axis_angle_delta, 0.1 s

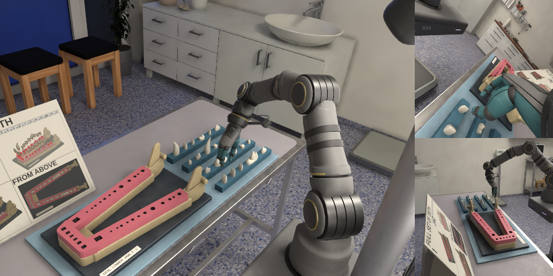R 436 -139 924, 0 0 -100, -1 100 0, 14, tips 12 20 105, 13 59 105, 5 37 62. Base. Camera -83 648 1608, 51 -67 -54, -77 -64 7

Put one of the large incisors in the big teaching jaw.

position: 0.1 -0.2 -2.5; rotation: 0.38 -0.60 -0.70 0.7; gripper: 1.4; thumb: 0.0 0.0 0.0; index: 0.0 0.0 0.0; middle: 0.0 0.0 0.0
base: 0.0 0.0 0.0
